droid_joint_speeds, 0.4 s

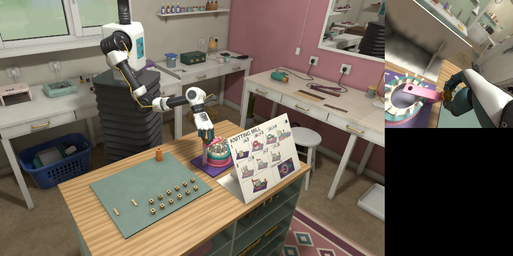R joints 26 5 85 -22 -85 43, 543 -326 976, 0 0 -100, 67 -74 0, 19, tips 11 28 124, 25 61 125, 7 65 126, -10 41 57, -22 42 51. Torso joints 446. Base. Camera 753 -1387 1672, -22 83 -51, 96 27 2

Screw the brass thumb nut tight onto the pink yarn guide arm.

[0.04, -0.04, -0.07, -0.11, -0.05, 0.17, 0.98, 0.000, 0.000, 0.000, 0.000, -0.003, -0.002, 0.001, 0.006, 0.004, 0.002, 0.002, -0.003, 0.000, 0.000, 0.000, 0.000, 0.000, 0.000, 0.000]
